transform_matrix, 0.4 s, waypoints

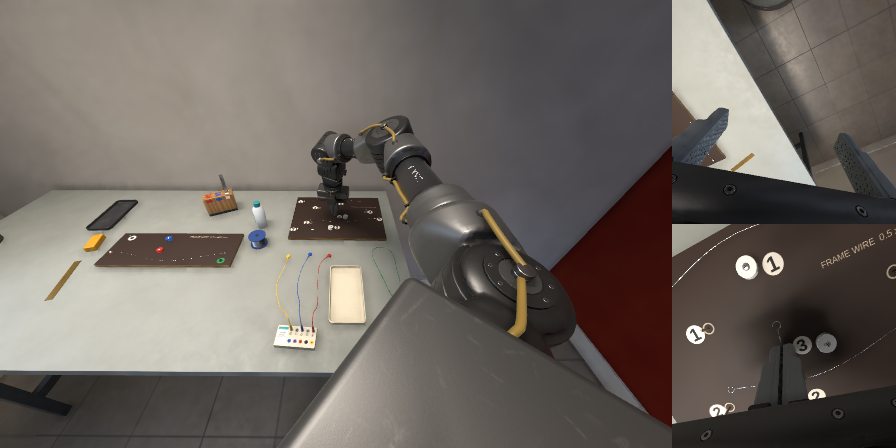R 584 -610 861, 8 -16 -98, -88 -48 0, 1. L 578 258 1261, 0 0 -100, 0 100 0, 110. Base. Head -49 41. Camera 105 -64 1423, 49 -57 -66, -76 -65 0
right matrix: 0.470 -0.879 0.080 0.584 -0.865 -0.477 -0.156 -0.610 0.175 0.003 -0.985 0.861; gripper: 0.001
left matrix: -1.000 0.000 0.001 0.578 0.000 1.000 0.000 0.258 -0.001 0.000 -1.000 1.261; gripper: 0.110
base: 0.000 0.000 0.000
head: -0.859 0.714

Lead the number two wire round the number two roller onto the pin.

right matrix: 0.863 -0.476 0.167 0.606 -0.468 -0.879 -0.089 -0.581 0.189 -0.002 -0.982 0.860; gripper: 0.005
left matrix: -1.000 0.000 0.001 0.578 0.000 1.000 0.000 0.258 -0.001 0.000 -1.000 1.262
head: -0.858 0.714
